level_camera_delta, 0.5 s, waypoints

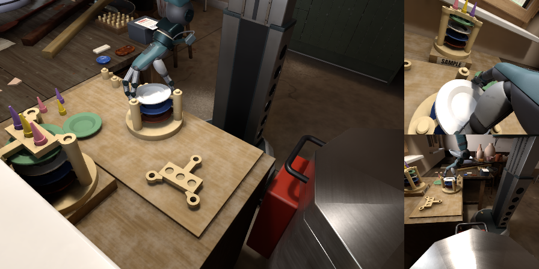R -125 456 630, 9 95 -30, -91 -5 -42, 96, tips 15 -18 120, 22 103 125, 4 101 125. Camera 1294, 4 70 72, 100 -5 0

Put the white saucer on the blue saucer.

R500500500500500500500t500496497i500510494m500513496
